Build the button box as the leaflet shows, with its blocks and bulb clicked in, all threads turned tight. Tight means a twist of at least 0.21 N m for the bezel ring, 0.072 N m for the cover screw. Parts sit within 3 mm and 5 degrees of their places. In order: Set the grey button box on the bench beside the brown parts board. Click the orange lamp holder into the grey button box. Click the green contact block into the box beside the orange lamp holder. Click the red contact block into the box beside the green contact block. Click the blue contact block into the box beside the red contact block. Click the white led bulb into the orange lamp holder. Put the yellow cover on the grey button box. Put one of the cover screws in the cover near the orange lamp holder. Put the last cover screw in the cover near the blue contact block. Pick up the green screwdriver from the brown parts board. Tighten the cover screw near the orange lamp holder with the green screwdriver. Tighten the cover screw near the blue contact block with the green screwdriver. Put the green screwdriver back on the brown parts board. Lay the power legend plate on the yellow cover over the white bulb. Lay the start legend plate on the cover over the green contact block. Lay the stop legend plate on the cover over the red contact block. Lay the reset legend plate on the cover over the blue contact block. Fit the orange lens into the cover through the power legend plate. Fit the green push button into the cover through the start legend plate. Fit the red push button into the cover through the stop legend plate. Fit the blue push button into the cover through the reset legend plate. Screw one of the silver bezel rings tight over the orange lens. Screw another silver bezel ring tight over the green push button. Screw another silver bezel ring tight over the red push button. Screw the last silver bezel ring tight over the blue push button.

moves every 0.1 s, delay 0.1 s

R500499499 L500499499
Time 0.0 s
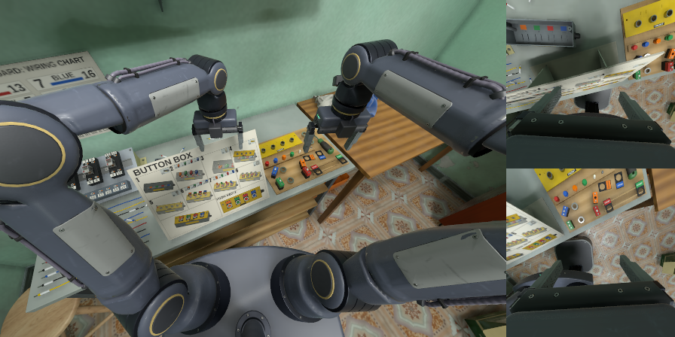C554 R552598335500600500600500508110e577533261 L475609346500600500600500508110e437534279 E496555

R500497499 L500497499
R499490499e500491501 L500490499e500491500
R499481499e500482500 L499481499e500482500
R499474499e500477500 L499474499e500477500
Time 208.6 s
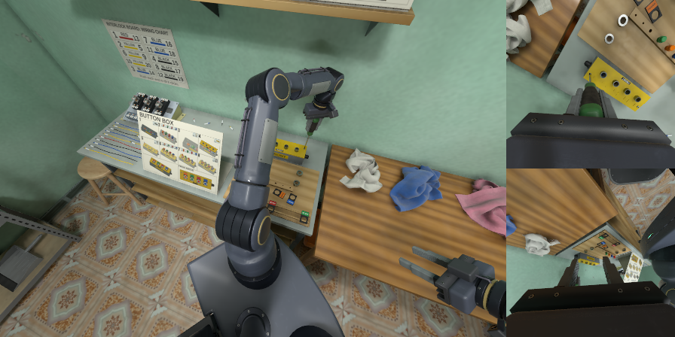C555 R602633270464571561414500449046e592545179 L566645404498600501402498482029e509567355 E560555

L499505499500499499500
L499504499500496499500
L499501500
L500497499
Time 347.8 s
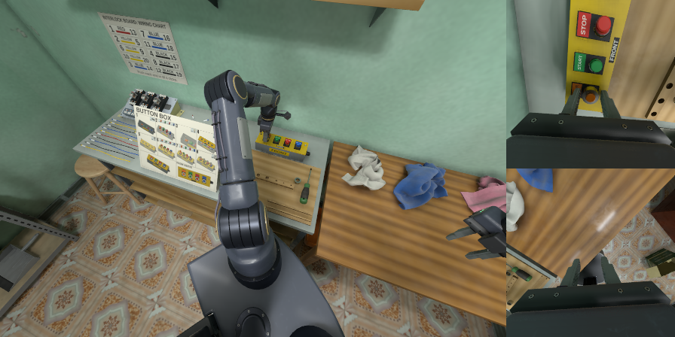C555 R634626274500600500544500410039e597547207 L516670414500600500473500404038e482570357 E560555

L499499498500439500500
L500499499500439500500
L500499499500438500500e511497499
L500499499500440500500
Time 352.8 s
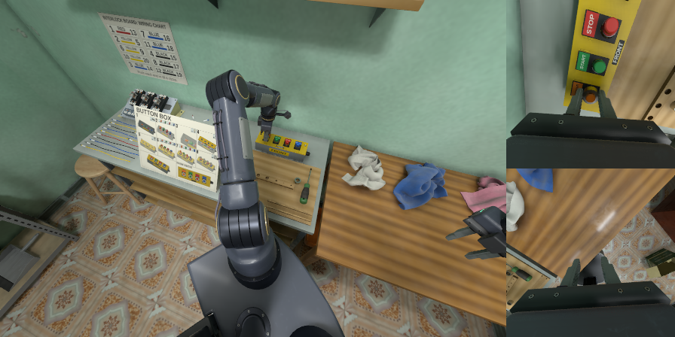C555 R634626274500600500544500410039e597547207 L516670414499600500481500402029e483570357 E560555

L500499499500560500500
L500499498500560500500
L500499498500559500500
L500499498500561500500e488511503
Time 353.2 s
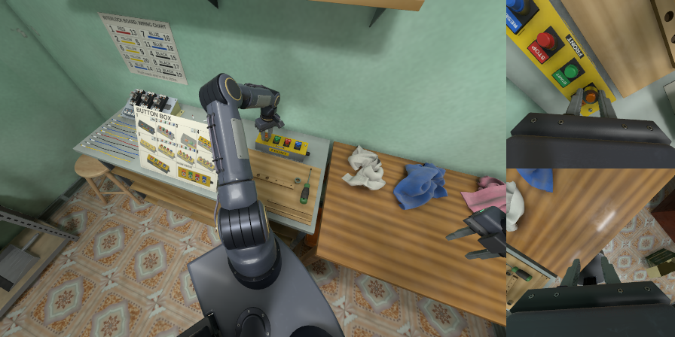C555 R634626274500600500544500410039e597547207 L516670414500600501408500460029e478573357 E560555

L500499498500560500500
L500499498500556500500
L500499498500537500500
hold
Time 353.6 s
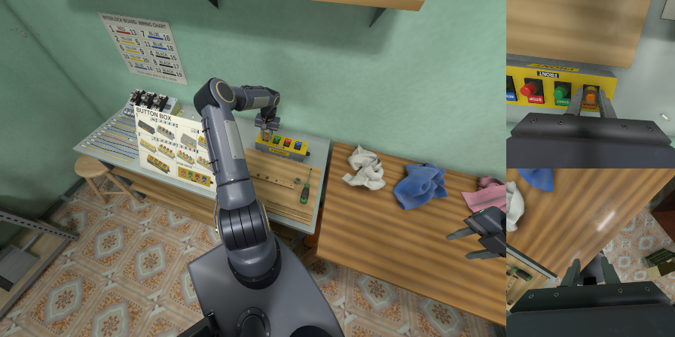C555 R634626274500600500544500410039e597547207 L516670414501600501408500539029e473576358 E560555

hold
L500498498500500500500
hold
L500499498500500500510
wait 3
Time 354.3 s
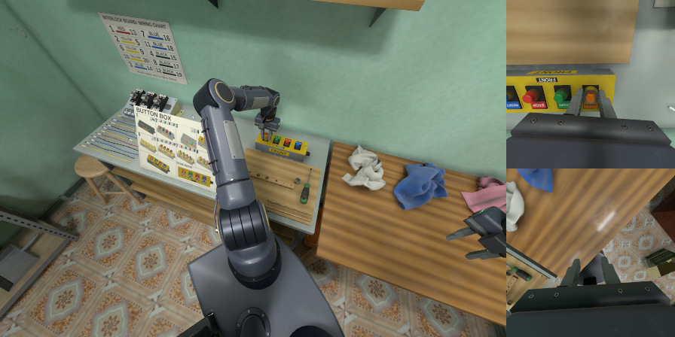C555 R634626274500600500544500410039e597547207 L516670414501600501410500544029e473577358 E560555

hold
hold
L499498499500496500500
L500498499500476500500
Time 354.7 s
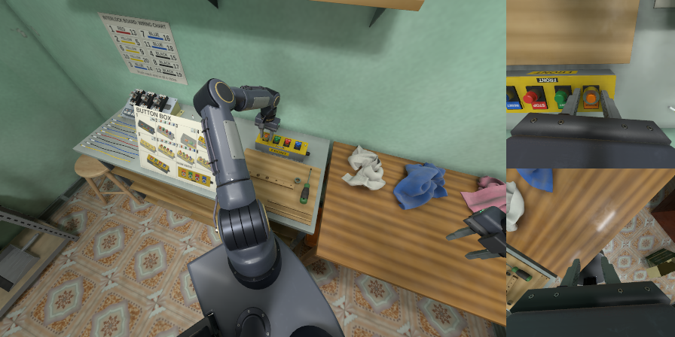C555 R634626274500600500544500410039e597547207 L516670414500600500410500543039e473577358 E560555

L500498499500454500500
L500499500500442500500
L499499500500440500500e509495500
L500499499500439500500
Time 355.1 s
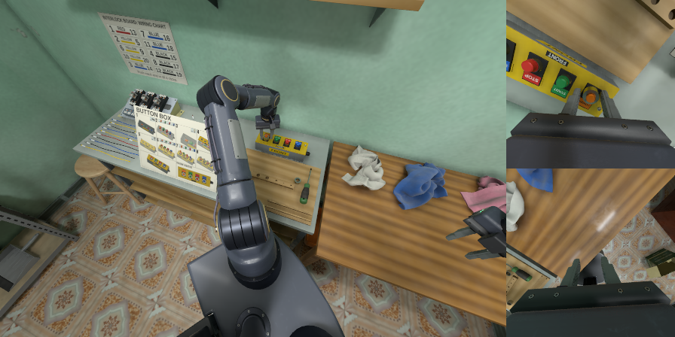C555 R634626274500600500544500410039e597547207 L516670414500600500402500481039e476574358 E560555

L499499498500439500500
L500498499500439500500
L500498499500439500500
L500499499500439500500
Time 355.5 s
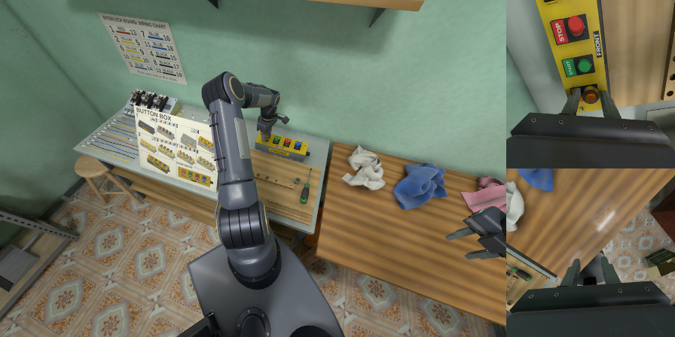C555 R634626274500600500544500410039e597547207 L516670414500600500451500413039e480571357 E560555

L499499499500439500500e511496499
L499499499500440500500
L499499499500439500500
L500498499500440500500
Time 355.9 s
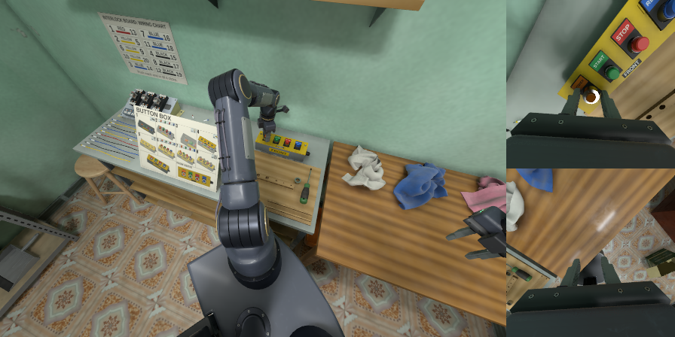C555 R634626274500600500544500410039e597547207 L516670414500600500535500406039e484569356 E560555

L500498499500439500500
L499499498500439500500
L499499498500439500500e511497499
L500499499500440500500
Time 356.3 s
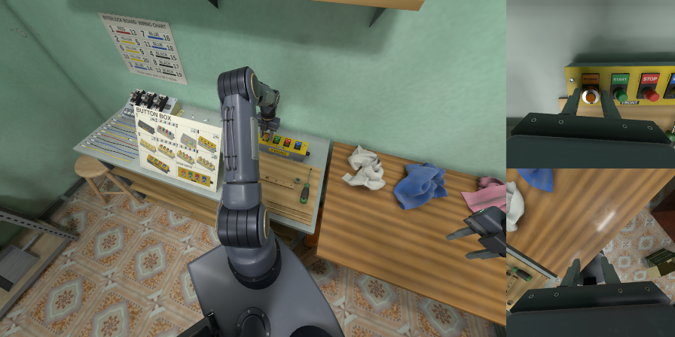C555 R634626274500600500544500410039e597547207 L516670414500600500594500466039e490566355 E560555

L500499499500438500500
L500499498500439500500
L499498498500439500500
L499498499500440500500
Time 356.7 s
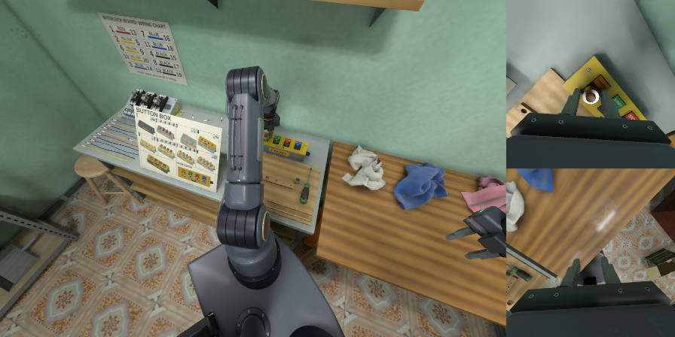C555 R634626274500600500544500410039e597547207 L516670414500600500587500549039e495565354 E560555

L500499499500440500500
L500499498500439500500e512499498
L500499498500439500500
L499499499500438500500
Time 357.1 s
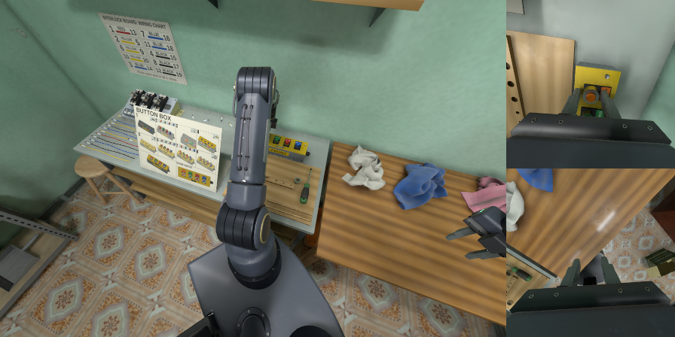C555 R633626274500600500544500410039e597547207 L516670414500600500530500595039e501564353 E560555

L500499499500439500500
L500499499500440501500
L500499498500440501500
L500499499501439500500
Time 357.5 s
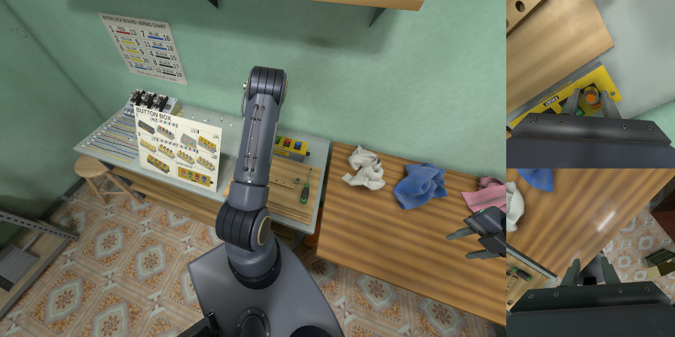C555 R633626274500600500544500410039e597547207 L516670414500600500438500578039e507564352 E560555

L500499499501443500462
L500499499500464500500
hold
hold
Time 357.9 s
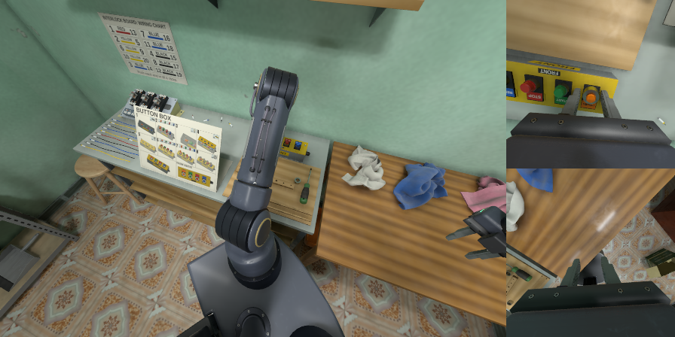C555 R633626274500600500544500410039e597547207 L516670414500600500403500524032e514564351 E560555

hold
hold
L500499498500500500500
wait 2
L500499498500524500500
L500499498500547500500
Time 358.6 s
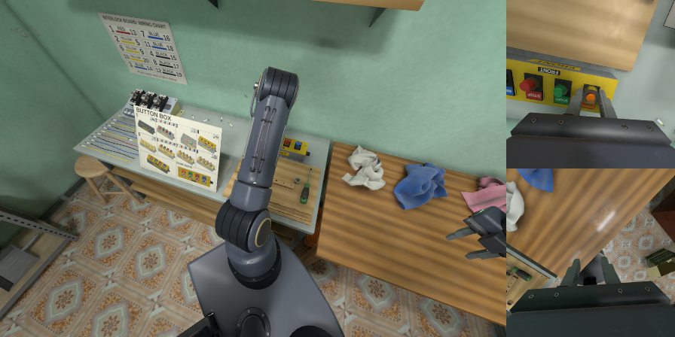C555 R633626274500600500544500410039e597547207 L516670414500600500403500524029e514564351 E560555

L499499498500560500500
L499499498500560500500
L499499498500562500500
L500499498500560500500
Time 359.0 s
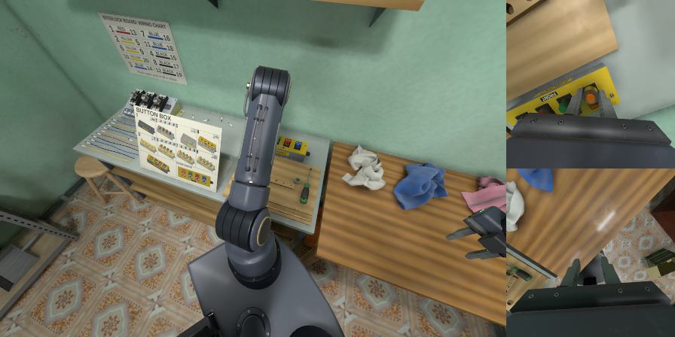C555 R633626274500600500544500410039e597547207 L516670414500600500445500583029e508564352 E560555

L500499498500560500500
L500499498500561500500
L500499498500561500500e482502504
L499499499500560500500
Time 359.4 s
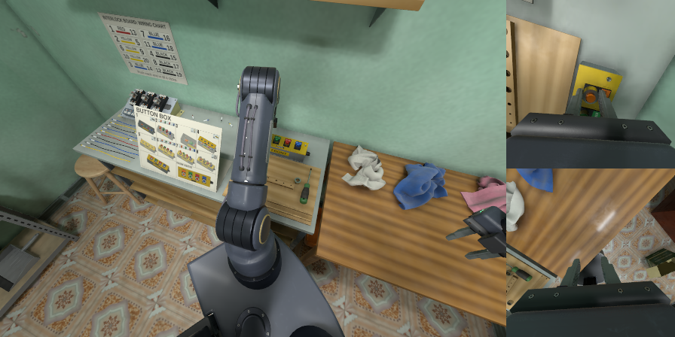C555 R633626274500600500544500410039e597547207 L516670414500600500516500599029e503564353 E560555

L499499499500561499500
L499499499500560500500
L500499499500559500500
L500499499500560500500
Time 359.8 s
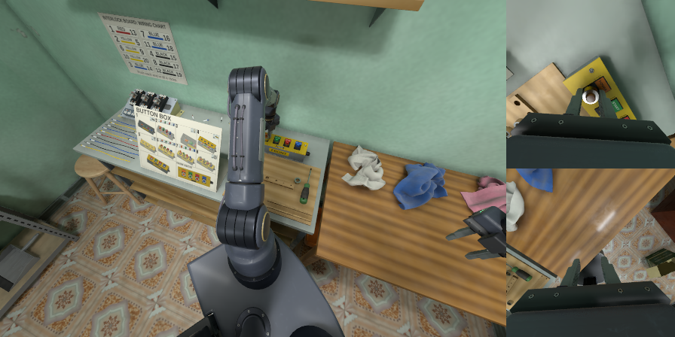C555 R633626274500600500544500410039e597547207 L516670414500600500590500543029e496565354 E560555

L500499499500560500500
L499499499500561500500
L499499499500561500500
L499499499500560500500
